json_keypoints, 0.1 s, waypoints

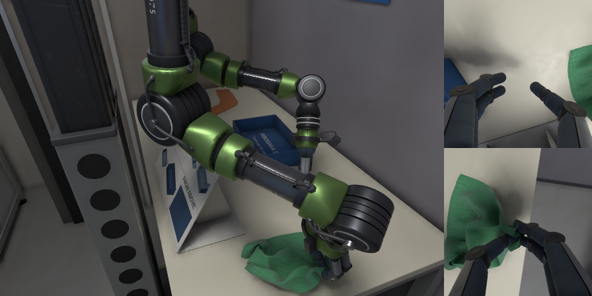R 303 -367 87, 23 1 -97, 24 -97 5, 0, tips 0 -8 145, 12 3 146, -12 4 146. L 412 -92 109, 9 4 -100, -54 -84 -8, 37, tips 0 28 145, 12 -27 146, -12 -27 147. Base. Camera 0 -667 625, 23 81 -53, 95 -30 -4
{"right": {"points": [276.3, -367.5, 204.1, 300.9, -357.1, 86.7, 305.8, -376.4, 87.7], "thumb": [0.0, -8.1, 144.5], "index": [11.5, 3.4, 145.7], "middle": [-11.5, 3.6, 146.0]}, "left": {"points": [400.6, -96.9, 228.5, 396.2, -116.6, 106.8, 427.0, -68.3, 111.5], "thumb": [0.0, 27.8, 145.2], "index": [11.5, -26.6, 146.1], "middle": [-11.5, -26.9, 146.5]}, "base": [0.0, 0.0, 0.000]}

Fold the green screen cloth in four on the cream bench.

{"right": {"points": [277.2, -367.8, 204.5, 301.9, -357.4, 87.0, 306.7, -376.8, 88.0], "thumb": [0.0, 4.8, 138.7], "index": [11.5, -6.0, 141.3], "middle": [-11.5, -6.7, 141.0]}, "left": {"points": [381.0, -152.8, 229.7, 375.0, -177.0, 108.8, 398.6, -124.4, 110.9], "thumb": [0.0, 28.1, 145.2], "index": [11.5, -26.9, 146.1], "middle": [-11.5, -26.4, 146.7]}, "base": [0.0, 0.4, 0.000]}
